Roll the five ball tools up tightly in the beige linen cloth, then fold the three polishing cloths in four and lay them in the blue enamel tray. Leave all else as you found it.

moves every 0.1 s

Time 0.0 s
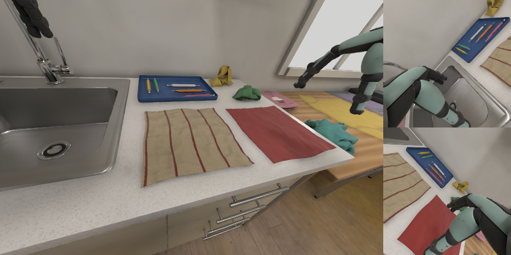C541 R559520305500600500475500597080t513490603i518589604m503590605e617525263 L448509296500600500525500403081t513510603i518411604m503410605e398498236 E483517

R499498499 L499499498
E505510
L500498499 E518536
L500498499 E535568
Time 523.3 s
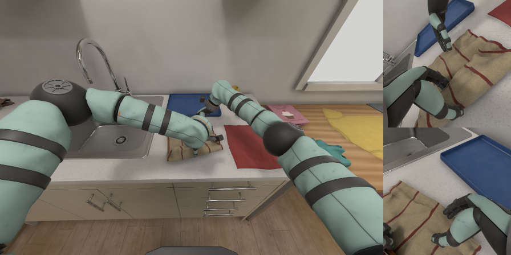C544 R505608365475577441462548579042t512512605i518567605m504567605e555563305 L498610334506599490531489405046t513490605i518432605m503430605e433536306 E500535

L499498501497500498500t500498500i500502500m500502500
L500498501497500498500i500502500
L500498500496500499500t500498500i500502500
L499498500497500499500t500498500m500502500
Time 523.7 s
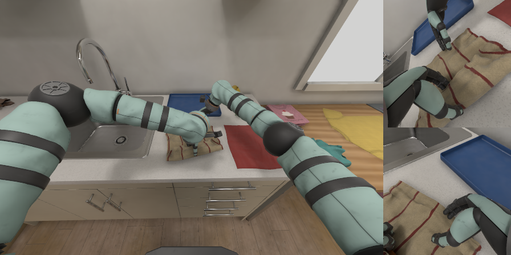C544 R505608365475577441462548579042t512512605i518567605m504567605e556563305 L498610335508598485530483406043t513489605i518433605m503431605e432537306 E500535

L499499501497500499500i500502500
L499499501497500499500t500498500i500502500
L500498501497500499500t500497500i500502500m500501500
L500498501497500499500i500502500m500501500
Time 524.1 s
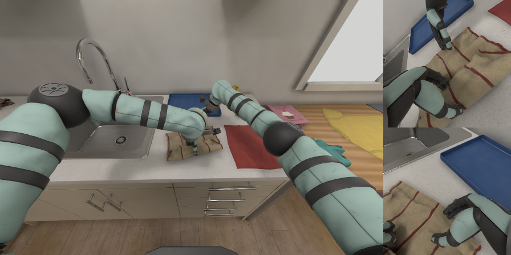C544 R505608365475577441462548579042t512512605i518567605m504567605e556563305 L497610335510597480530477407040t513487605i518435605m503433606e431537306 E500535

Li500502500m500502500
L499499500498500500500t500497500i500503500
Rm499504500
L500499500499500499500t500497499m500502499
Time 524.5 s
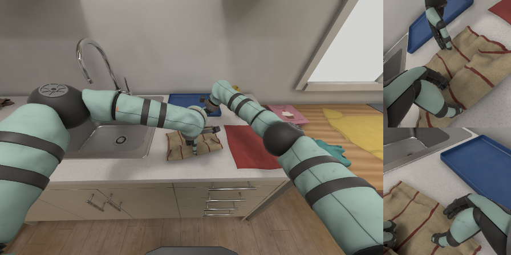C544 R505608365475577441462548579042t512512605i518567605m503567605e556563305 L497610336510597477530475408039t513486605i518436606m504434606e431538306 E500535

hold
Li500503500m500502500
Lt500498500
Rm499505501 Lm500501500
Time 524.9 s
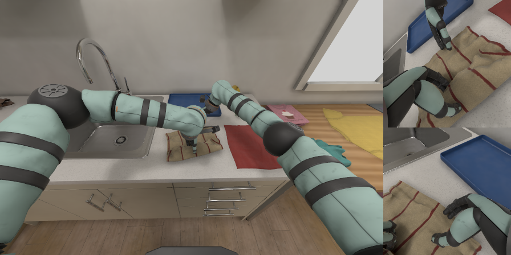C544 R505608365475577441462548579042t512512605i518567605m503567605e556563305 L497610336511597477530474408033t513483604i518438606m504436605e430538306 E500535

Lm500501500
Li500502500m500502500
Rt500501500m500503501 L499498500499500500500
R501497498m500501501 L499497500499500499500t499501500i500500499m499500500
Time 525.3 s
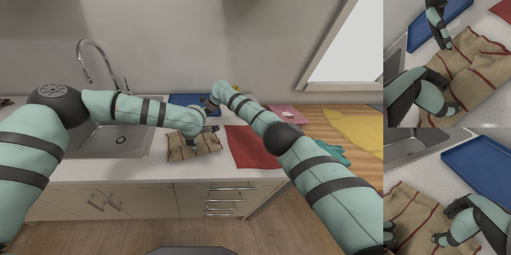C544 R505608365475577441462548579042t512512605i518567605m503567605e556563305 L497609336511596476530474408032t513483604i518439606m504438605e430538306 E500535

R500494498i500499500 L499497500499501498500t499502500i500498500m500498500
R500492498t501505500i500497500m500498500 L499496500498501498500t499506500i500494500m500495500
R500491497t500501500i500499500 L499495500498501498500i500494500
R500492495502499499500t500504500i500497500 L497491502499502497500t500504500m500497500
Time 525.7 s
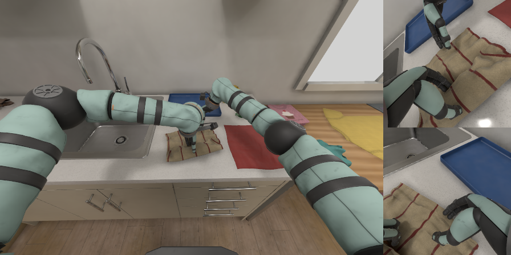C544 R505605365475577442462548579038t513515605i518565605m503566605e556562305 L497608336514595473527470408042t512488604i518433605m503433605e428538306 E500535

R499494494504498498500t500501500i500499500 L495487504498503495500
R499495494504498498500t500499500i499500500m500499500 L494486504498503494500
R499495494503497499500t500499500i500501500m500498500 L493487505499503494500t500499500i500501500m500501500
R499495494503497499500 L490491507499503494500
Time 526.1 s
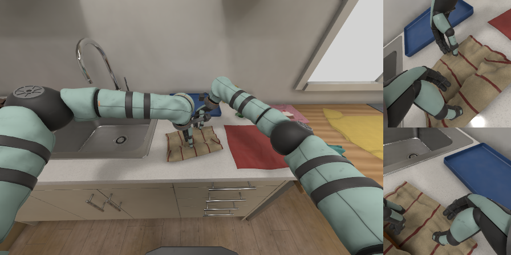C544 R504604363479581445461545580037t512515605i517564605m503565605e560562305 L495603338520593470521466408043t512489604i518433605m503433605e421538305 E500535

R498495494504498499500t500501500i500499500m500499500 L487495508500502494500t500498500i500502500m500502500
R499495494504498498500i500499500 L487497508500502494500t500495500i500502500
R499495494504497498500 L487497508500502493500t500498500i500502500m500502500
R499495494504497499500m500499500 L487497509500502493500t500496500i500503500
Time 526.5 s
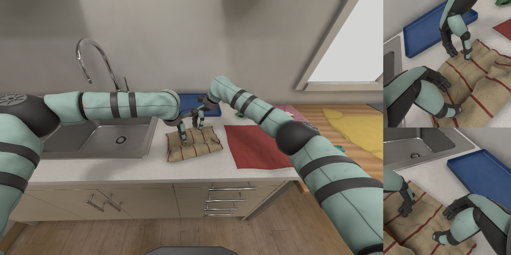C544 R504602361484585450458540582036t513515605i517564605m503564605e564562304 L489602343529590469513464408037t513485604i518435605m503435605e413542303 E500535

R499495494504498499500t500501500i500499500 L487497509501503494500t501491498i500507499m500504499
R499495495504498498500 L487497508501503494500t500498500i500501500m500501500
R499495495503498498500 L488497507500502494500t500494499i500504499m500503499
L493498504500501496500t500504501i500498501m500500501
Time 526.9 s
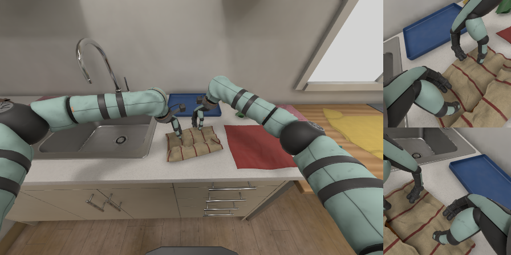C544 R503601360488588454457537582034t513516605i517563605m503563605e566562304 L483601347536588468507463407028t513479604i518440605m503438605e406545301 E500535

Lt500504501
hold
hold
hold
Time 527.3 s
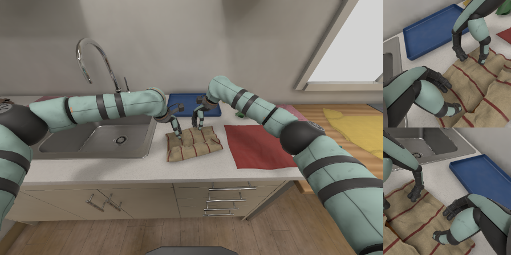C544 R503601360488588454457537582034t513516605i517563605m503563605e566562304 L483601347536587468506463407034t513484605i518437606m503437606e405546300 E500535

R501499499501499500500 L501499499501500501500t500499500i500501500m500501500
R502501500506498500500m500499500 L501501503504502503500t500499500
R503503502510498500500t500501500 L501504507507504506500
R503505503511497499500i500499500 L501505508509504507500
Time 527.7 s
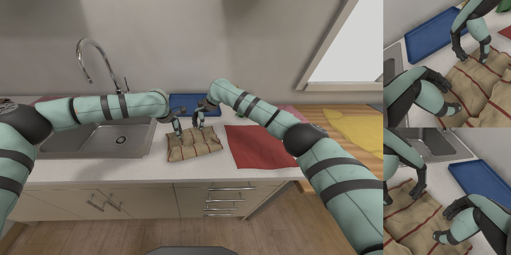C544 R504602361489592463455529584033t513516605i517563605m503562605e569563303 L483603350530592473505471405032t513483605i518438606m503438606e407546301 E500535

R504506503512497499500i501500500 L500505508510504507500
R504505503512497500500i500499500m500499500 L500505508510504507500
R503505503512497500500m500499500 L500505509510504507500i500501500m500501500
R503505503512497499500t500501500i500499500e508505497 L501505509510505507500
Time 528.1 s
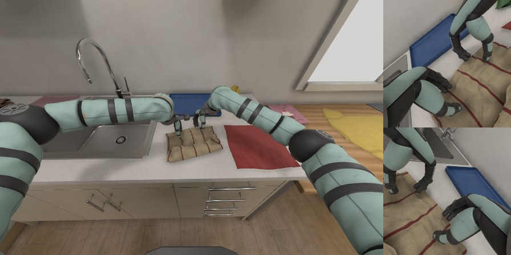C544 R506606364492598480451514586032t513517605i518562605m504561605e574567302 L483606355518597486501486401032t513483605i518438606m503438606e409547302 E500535

R503506503511497499500 L501506508510505508500t500499500
R504506503511496499500i500499500 L500506508510504508500
R504506503511497499500 L500506507509504506500
R502508501507498500500 L500508504506502504500
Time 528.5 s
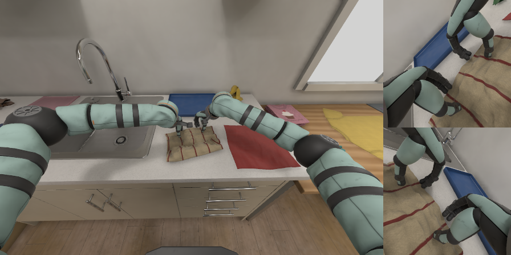C544 R507609366494600495447501585031t513517605i518561605m504561605e578570300 L483609359508600499495499400031t513482605i518439606m503439606e412549303 E500535

R500510499 L500510500
R500506499 L500507499500500500500
R500502499
R500501499 L500501498
